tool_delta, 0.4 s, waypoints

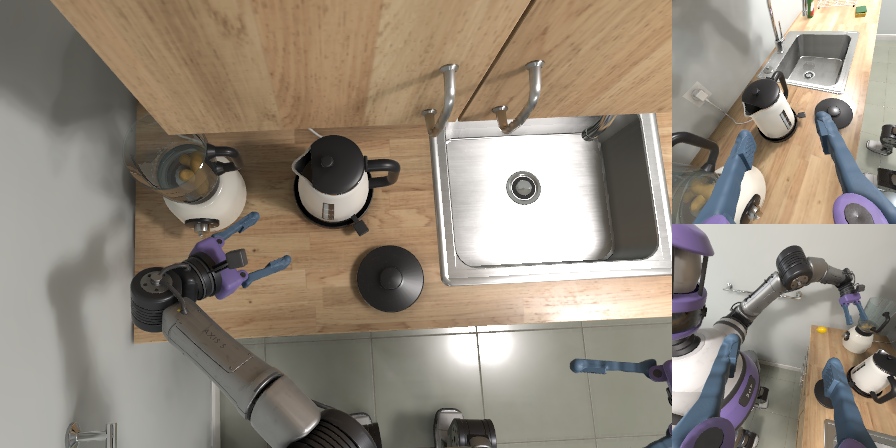R 320 703 -111, -88 41 -23, -15 22 96, 100. L -110 911 128, 65 60 47, 59 -1 -80, 74. Camera 1247, 1 99 17, 100 -1 0

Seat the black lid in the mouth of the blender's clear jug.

R500500500 L466586620472504521499
